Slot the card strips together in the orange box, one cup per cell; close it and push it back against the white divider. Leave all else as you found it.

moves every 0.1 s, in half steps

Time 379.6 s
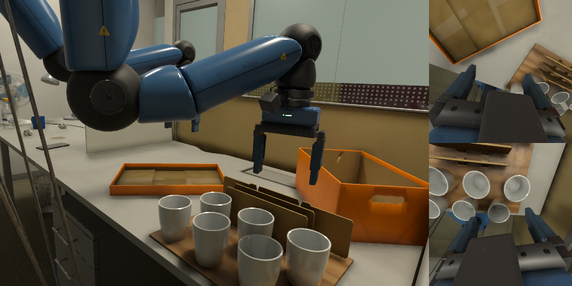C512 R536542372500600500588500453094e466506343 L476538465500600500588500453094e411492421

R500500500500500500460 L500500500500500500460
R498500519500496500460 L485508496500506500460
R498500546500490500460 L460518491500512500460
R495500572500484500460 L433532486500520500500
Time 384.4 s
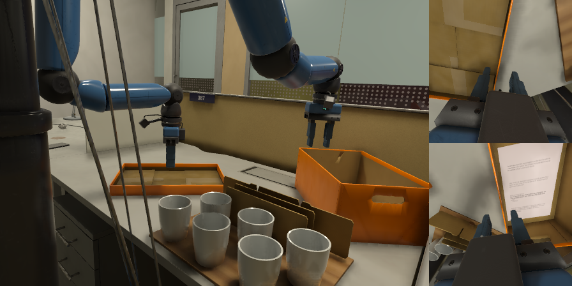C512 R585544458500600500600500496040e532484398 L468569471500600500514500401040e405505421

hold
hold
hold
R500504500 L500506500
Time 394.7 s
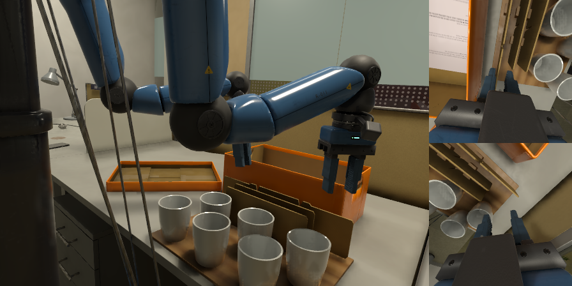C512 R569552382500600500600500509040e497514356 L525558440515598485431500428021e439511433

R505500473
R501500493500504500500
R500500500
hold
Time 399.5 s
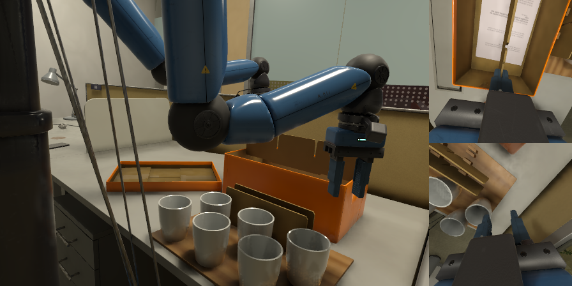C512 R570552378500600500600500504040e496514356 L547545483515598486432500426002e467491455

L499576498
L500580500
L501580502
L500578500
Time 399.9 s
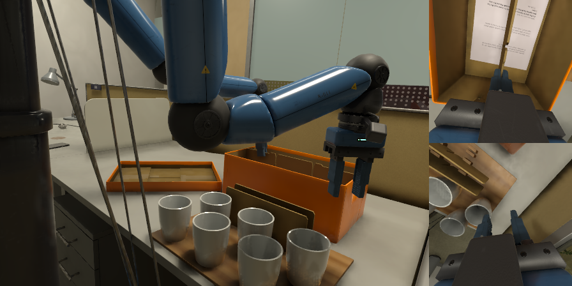C512 R570552378500600500600500504040e496514356 L547563482515598486432500426002e467491455

L500566500
L500552500
L500538500
L500524500
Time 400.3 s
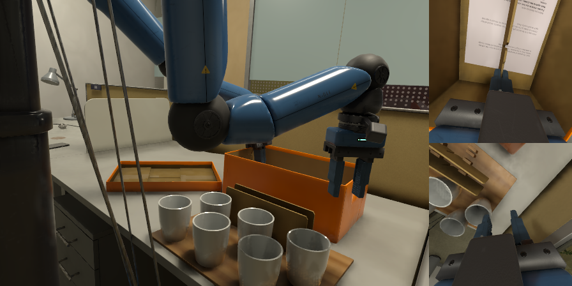C512 R570552378500600500600500504040e496514356 L547574482515598486432500426002e471487457

L500512500
hold
hold
hold
R494502510503490501481
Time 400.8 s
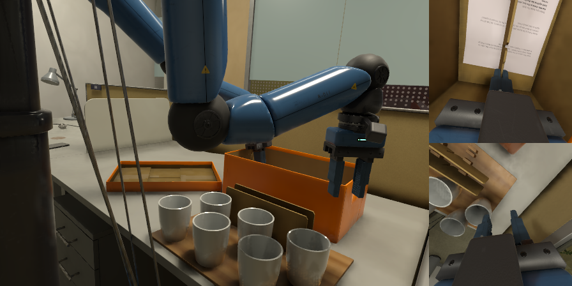C512 R570552378500600500600500504040e496514356 L547575482515598486432500426002e472485457

R484504521504482503500
R476504532505476502500
R472504538508470503500
R470506539509468505500
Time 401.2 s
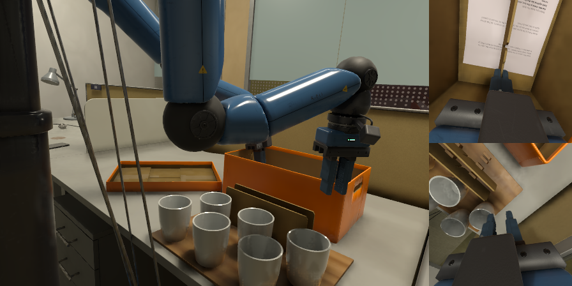C512 R565553385498600504597501522021e494515355 L547575482515598486432500426002e472485457

R470506539509468505500
R468508540509466505500
R468508540509466505500
R468506540509468505500
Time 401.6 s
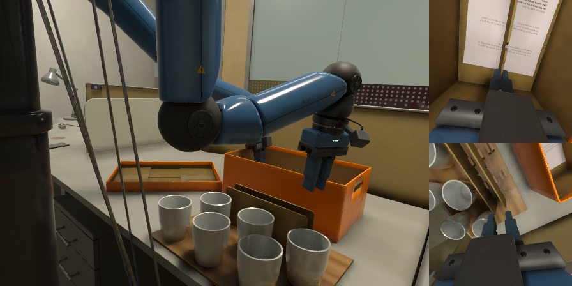C512 R558555394492599509588502547021e492515354 L547575482515598486432500426002e472485457

R470506539511468504500
R470506539511468504500
R471504536508470503500
R476504529505476502500
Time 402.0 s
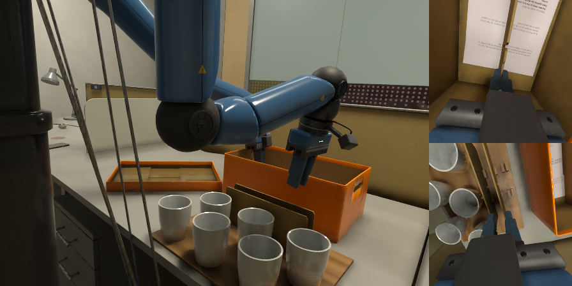C512 R551556402487598513575501567021e492515354 L547575482515598486432500426002e472485457

R484504521505484502500
R492502511504492503500
R497500504
hold
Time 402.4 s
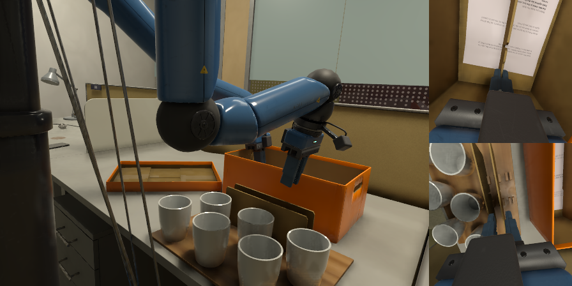C512 R549557405485598514569500572021e492515354 L547575482515598486432500426002e472485457

hold
R500520500
R500544500
R499554498
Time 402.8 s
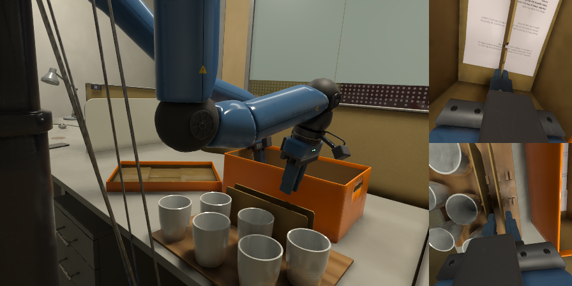C512 R549563405484598514569501572021e491515354 L547575482515598486432500426002e472485457

R501552497
R500548500
R500540500499500498479
R499522498
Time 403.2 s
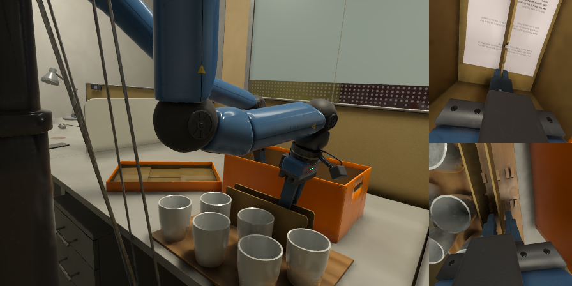C512 R549573405485598514569500572021e491515353 L547575482515598486432500426002e472485457

hold
hold
hold
hold
R500494500502500499500
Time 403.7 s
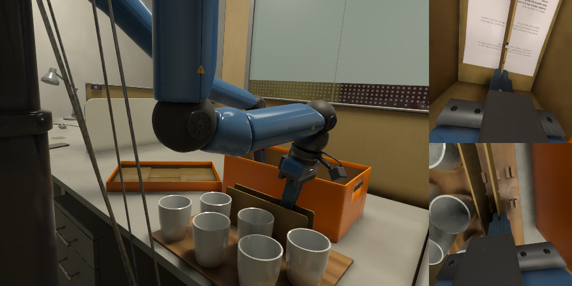C512 R549573405485598514569500572003e491515353 L547575482515598486432500426002e472485457

R501470502505500496500
R503440501506500490500
R504414503507500488500
R504398503507500488500
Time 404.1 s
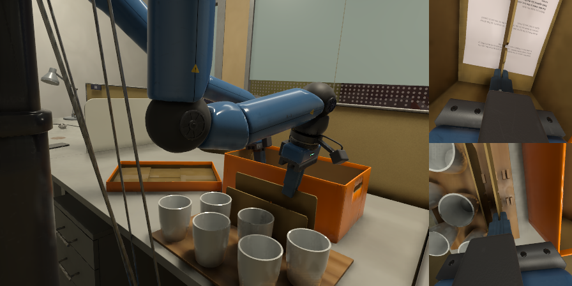C512 R550561405492598518569493572003e488514352 L547575482515598486432500426002e472485457

R502392504508500489500
R505394506508504489500
R512404516509516491500
R519420529511528495500
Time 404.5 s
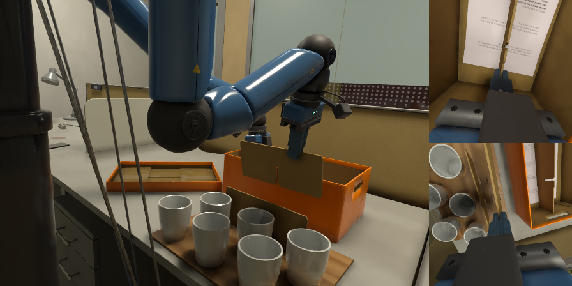C512 R551538407501597525572482567003e490514353 L547575482515598486432500426002e472485457

R524452540509542505500
R527484547506554513500
R529498550503560516500
R529500550502560517500
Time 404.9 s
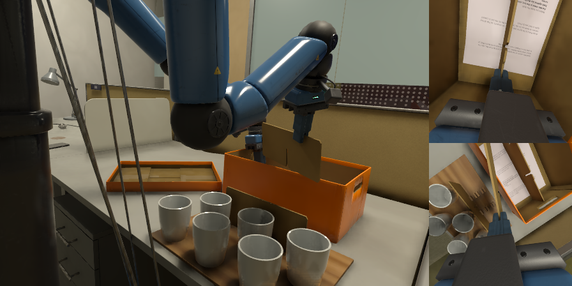C512 R557532417505596528593486534003e498514359 L547575482515598486432500426002e472485457

R528498549499560516500
R530498548498560514500
R530500548497560512500
R529500546495560512500
